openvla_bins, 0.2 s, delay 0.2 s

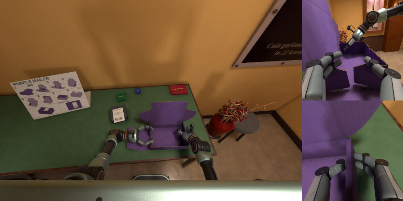R 225 203 817, -11 -16 98, 99 5 12, 6, tips 0 -12 143, 12 10 143, -12 12 144. L 4 223 745, 100 -1 5, 4 87 -49, 53, tips 0 36 145, 12 -34 146, -12 -34 147. Base. Head 0 53. Camera 817, 0 -60 -80

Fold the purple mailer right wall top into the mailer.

128 127 130 135 132 125 0 128 130 128 128 126 127 128 127 128 128 128 128 128 128 128 94 128 131 129 128 124 129 128 125 129 128 128 128 128 128
